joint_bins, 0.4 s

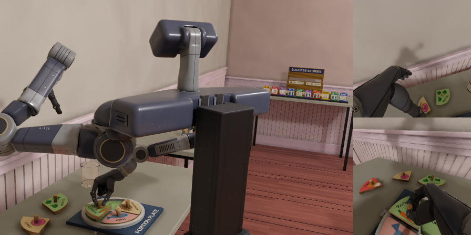R joints 38 65 -106 95 78 -30 29, 415 51 73, -34 45 -83, 80 60 0, 10, tips 15 32 124, 24 58 125, 6 56 125, -10 43 56, -22 42 51. L joints 48 96 -44 102 65 -114 83, 495 230 434, 20 -26 -94, -80 -60 0, 96, tips 15 12 123, 21 -106 124, 4 -106 125, -13 -107 122, -28 -104 102. Torso joints 663. Base. Camera -729 762 716, 71 -67 -22, -68 -73 5

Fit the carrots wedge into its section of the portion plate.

127 122 125 123 125 131 126 0 128 128 128 128 128 128 128 128 128 128 128 128 128 128 128 128 128 128 128 128 128 128 255 128 128 128 128 128 128 128 128 128 128 128 128 128 128 128 128 128 128 128
